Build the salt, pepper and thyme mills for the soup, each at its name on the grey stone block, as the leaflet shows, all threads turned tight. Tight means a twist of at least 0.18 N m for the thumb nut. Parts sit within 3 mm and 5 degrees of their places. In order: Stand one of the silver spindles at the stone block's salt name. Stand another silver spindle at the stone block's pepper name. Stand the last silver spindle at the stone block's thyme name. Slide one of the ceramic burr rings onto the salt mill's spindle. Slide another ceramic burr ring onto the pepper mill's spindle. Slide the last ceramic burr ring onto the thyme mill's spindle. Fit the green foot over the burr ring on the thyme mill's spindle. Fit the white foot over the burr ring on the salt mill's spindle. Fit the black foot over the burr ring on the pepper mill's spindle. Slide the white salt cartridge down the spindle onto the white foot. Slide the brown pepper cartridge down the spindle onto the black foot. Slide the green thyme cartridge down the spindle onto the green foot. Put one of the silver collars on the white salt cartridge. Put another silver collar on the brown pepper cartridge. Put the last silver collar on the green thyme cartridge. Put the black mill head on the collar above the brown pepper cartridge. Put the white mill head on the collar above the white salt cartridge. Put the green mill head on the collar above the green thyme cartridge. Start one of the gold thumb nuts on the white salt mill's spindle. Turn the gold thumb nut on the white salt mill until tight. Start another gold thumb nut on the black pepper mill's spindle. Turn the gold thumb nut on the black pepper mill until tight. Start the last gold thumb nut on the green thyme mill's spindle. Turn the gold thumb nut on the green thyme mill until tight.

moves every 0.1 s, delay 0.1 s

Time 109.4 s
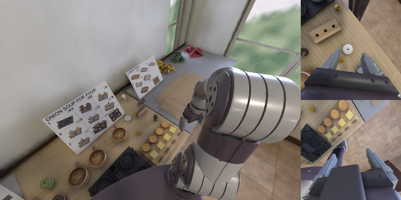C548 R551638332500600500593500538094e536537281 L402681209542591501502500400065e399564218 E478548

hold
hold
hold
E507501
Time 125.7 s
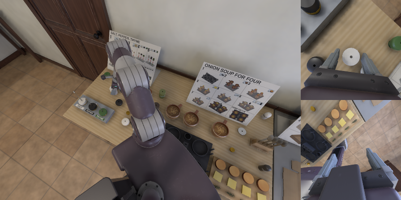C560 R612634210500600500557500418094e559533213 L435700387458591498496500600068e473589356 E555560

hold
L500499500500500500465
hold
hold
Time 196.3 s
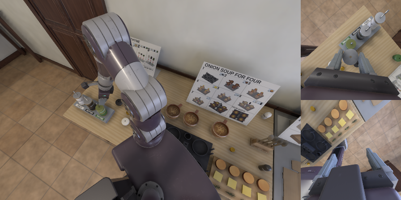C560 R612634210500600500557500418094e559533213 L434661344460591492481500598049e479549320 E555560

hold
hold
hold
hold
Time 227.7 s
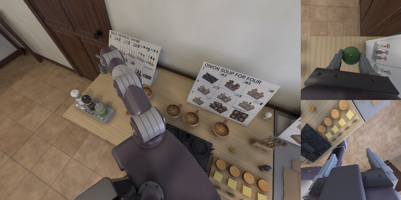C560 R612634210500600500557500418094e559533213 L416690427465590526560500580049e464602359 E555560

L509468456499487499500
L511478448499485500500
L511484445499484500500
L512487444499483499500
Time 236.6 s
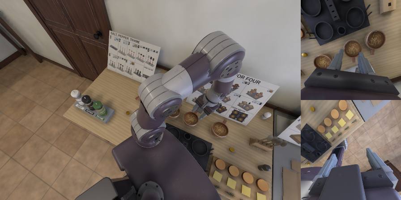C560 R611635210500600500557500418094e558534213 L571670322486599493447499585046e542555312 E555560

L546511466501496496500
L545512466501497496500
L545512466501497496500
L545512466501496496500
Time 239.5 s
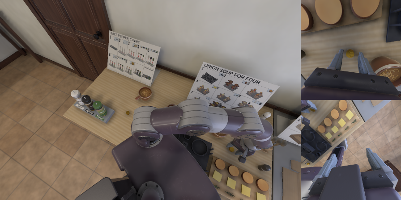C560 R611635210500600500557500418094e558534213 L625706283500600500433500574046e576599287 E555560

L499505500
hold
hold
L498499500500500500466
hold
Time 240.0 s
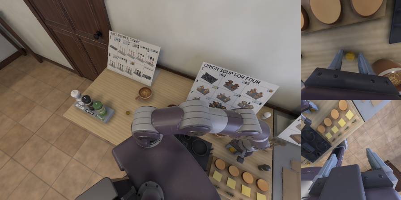C560 R611635210500600500557500418094e557534213 L624708283500600500433500574046e576602287 E555560

L499499500
hold
hold
hold
L499492500
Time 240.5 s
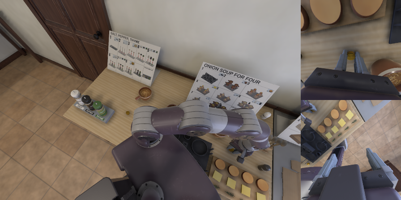C560 R611635210500600500557500418094e557534213 L624708283500600500433500574025e576602287 E555560

L499483500
L499469500
L497458501500499500500
L494450505500496500500
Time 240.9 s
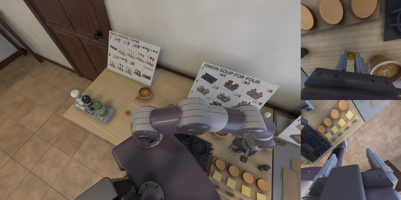C560 R611635210500600500557500418094e557534213 L624699283500600500433500574025e575596287 E555560

L489450510500492501500
L483463516500486501500
L478480520500482501500
L476492522500480501500
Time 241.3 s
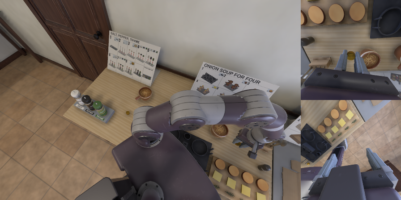C560 R611635210500600500557500418094e558534214 L619682288501600500422500563025e569579289 E555560

L475496522500480501500
L475497522500481500500
L475497522500481500500
L476497522500480500500
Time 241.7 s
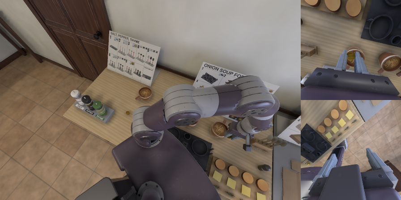C560 R611635210500600500557500418094e558534213 L609681297500600500408501538025e564572295 E555560

L476498522500480501500
L475498522500481501500
L476497522501481500500
L476497521501481500500
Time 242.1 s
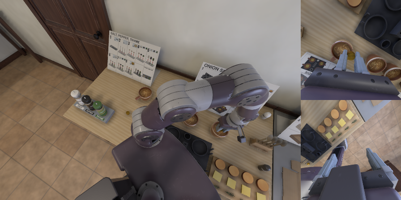C560 R611635210500600500557500418094e558534213 L600680307500600500401500510025e559568300 E555560

L476498521500481500500
L475498522500481501500
L475498522500480501500
L476497522500480500500
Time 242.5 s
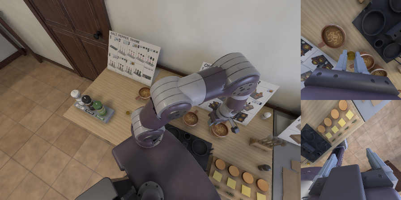C560 R611635210500600500557500418094e558534213 L590680316500600500402500482025e554564305 E555560

L476497522500481500500
L476498522501481501500
L476498521501481501500
L476498521500481500500
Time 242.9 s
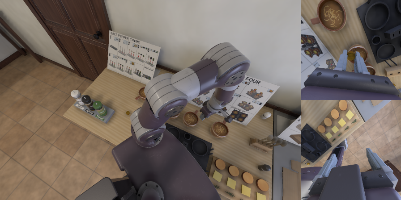C560 R611635210500600500557500418094e558534213 L580679325500600500411500454025e549562311 E555560

L477498522500481500500
L477498521501482501500
L480497518501484501500
L485498513500488500500
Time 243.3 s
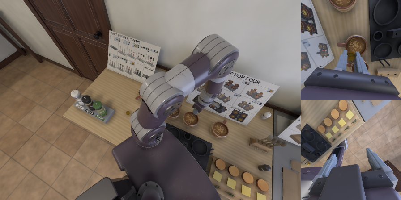C560 R611635210500600500557500418094e558534213 L571678333500600500427500432025e544560317 E555560

L491498508500493500500
L495499504501497500500
hold
hold
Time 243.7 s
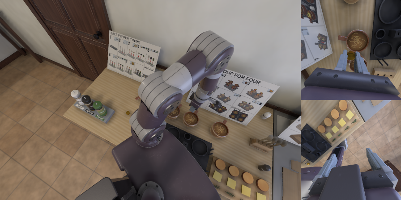C560 R611635210500600500557500418094e558534213 L568678337500600500434500425025e541559319 E555560

hold
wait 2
L500499499
hold
hold
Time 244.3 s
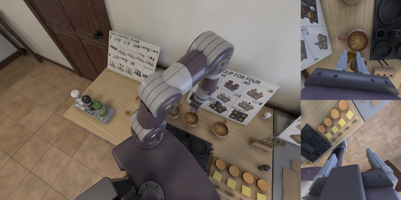C560 R611635210500600500557500418094e558534213 L568678337500600500433500425025e541559319 E555560

hold
B497502503
B490506511
B479512523
B468518536
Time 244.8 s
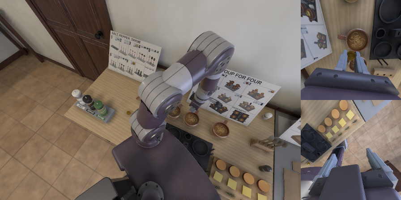C560 R611635210499600500557500418094e556534213 L567678337500600500434500425025e539559319 E555560

B459524546
L495499500 B451528554
B446530560
B443531564
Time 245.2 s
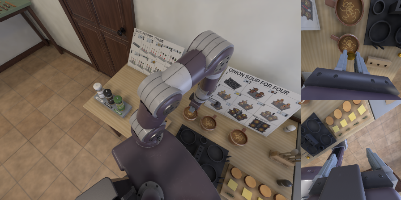C560 R610635210500600500557500418094e556534213 L567678336500600500434500425025e540559318 E555560

B443531564
B445530561
B450527555
B456524548
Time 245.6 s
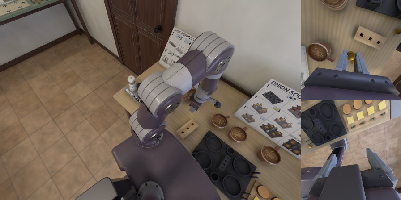C560 R611635210500600500557500418094e558534213 L568678336500600500433500425025e542559318 E555560

B465520538
B476514527
L503500499500500501500 B488507514
hold
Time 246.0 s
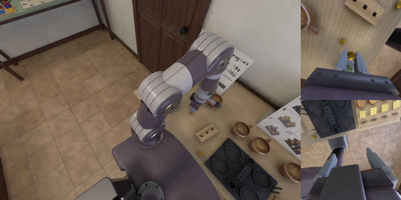C560 R612634210500600500557500418094e560534213 L569678336501600500433501425025e544559319 E555560

hold
hold
hold
hold
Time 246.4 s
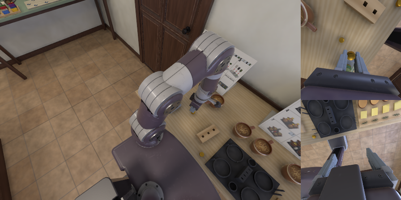C560 R611635210500600500557500418094e557534213 L567678336500600500433500425025e540559319 E555560

L495496502500498500500
L494494504500495500500
L490489509500490500500
L486485513500486500500
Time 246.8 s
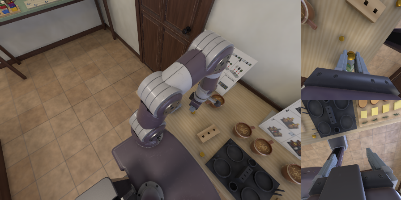C560 R611635210500600500557500418094e558534213 L567677337500600500436500423025e541558319 E555560

L482481516500484500500
L480479517500482500500
L479478518500481500500
L479479518500481501500
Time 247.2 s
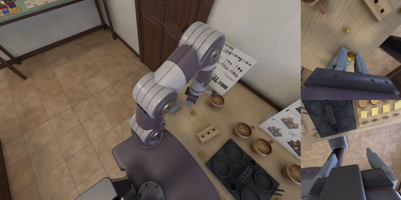C560 R611635210500600500557500418094e558534213 L560670344501600500455500411025e533553320 E555560

L479481518500481501500
L479484519500481501500
L478488520500481501500
L476492521500481501500
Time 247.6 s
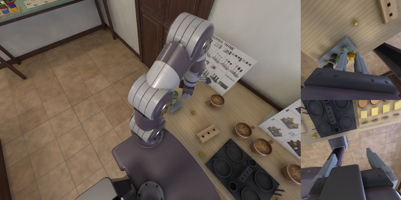C560 R611635210500600500557500418094e558534213 L552662351501600500482500402025e525549320 E555560

L475495522501481500500
L475498523501481500500
L475499523501482501500
L474499523500481501500
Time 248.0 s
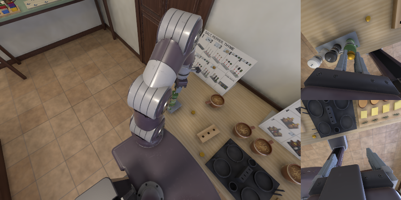C560 R611635210500600500557500418094e558534213 L542660361501600500510500401024e520548324 E555560

L474499523500481501500
L475500523500481501500
L475500522501481501500
L474500522501481500500
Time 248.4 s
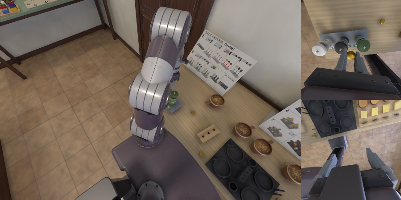C560 R611635210500600500557500418094e558534213 L532660370500600499537499407024e515550329 E555560

L474499523501481500500
L475499523500481501500
L475500523500481501500
L475501521501482500500
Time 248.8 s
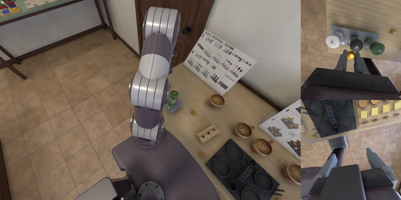C560 R611635210500600500557500418094e558534213 L521660380501600499562499421024e510552335 E555560

L478502519501483500500
L482503516501484501500
L489504510500488501500
L495504504500493500500
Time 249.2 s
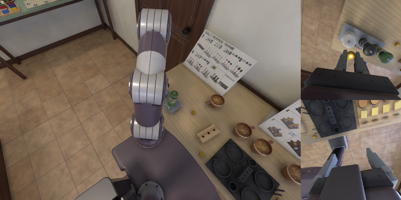C560 R611635210500600500557500418094e558534213 L512661388501600500579499439024e506555340 E555560

L498502501501497500500
hold
hold
hold
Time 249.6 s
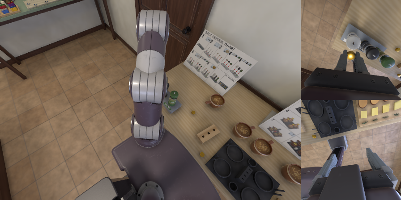C560 R611635210500600500557500418094e558534213 L511662390501600500583500445024e506556341 E555560

hold
hold
L501499498
hold
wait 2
